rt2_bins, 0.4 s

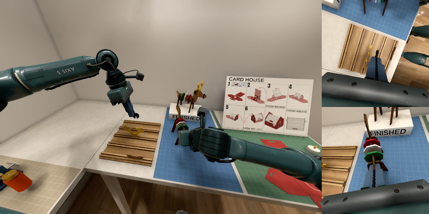R 466 -37 91, 74 22 -64, 28 -96 0, 3. L 462 195 178, 1 -25 -97, -99 -12 1, 3. Base. Camera 118 15 430, 84 14 -52, 16 -99 0

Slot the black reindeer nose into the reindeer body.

0 128 128 128 128 128 128 255 184 81 128 129 128 144 254 128 128 128
